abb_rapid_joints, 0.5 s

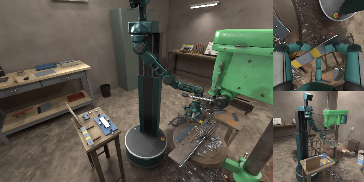R joints -103 37 39 -37 -87 -79, 32 455 771, -3 -8 -100, -99 -11 4, 43, tips 0 -31 137, 24 14 135, -27 16 137. Torso joints 717. Base. Camera 981 446 1503, -77 -43 -47, -47 88 -4
MoveAbsJ [-103.5,37.0,39.1,-37.1,-86.8,-78.5], vmax, fine, tool0;
g_MoveTo 43.2;
Set_thumb [0.0,-31.0,136.8];
Set_index [23.6,13.6,134.9];
Set_middle [-27.2,15.7,137.2];
Set_torso [717.3];
Set_base [0.0,0.0,0.0];

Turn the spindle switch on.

MoveAbsJ [-103.7,34.8,46.6,-37.0,-91.1,-81.5], vmax, fine, tool0;
g_MoveTo 37.7;
Set_thumb [0.0,-24.6,136.8];
Set_index [22.7,13.4,136.2];
Set_middle [-23.6,13.9,136.5];
